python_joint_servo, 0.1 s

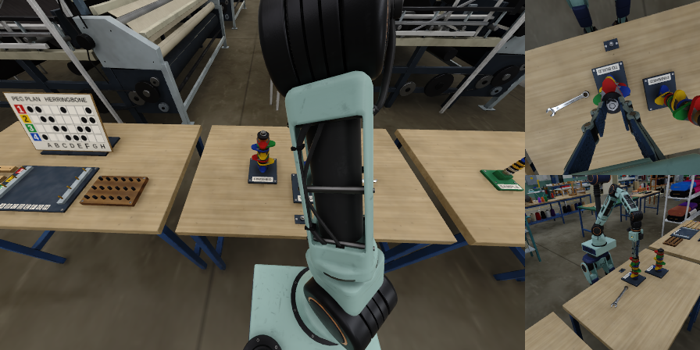R joints -40 28 -59 102 27 66 150, 487 -45 1097, -1 0 -100, -3 100 1, 28. Torso joints 412. Base. Camera -5 139 1542, 62 3 -78, 5 -100 0
arm.servo_j([-0.697, 0.487, -1.036, 1.785, 0.463, 1.143, 2.622])
arm.gripper.move(0.028)
torso.move(0.412)
base.move(0.000, 0.000, 0.000)

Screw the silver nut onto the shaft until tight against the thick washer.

arm.servo_j([-0.642, 0.450, -0.948, 1.784, 0.403, 1.124, 2.314])
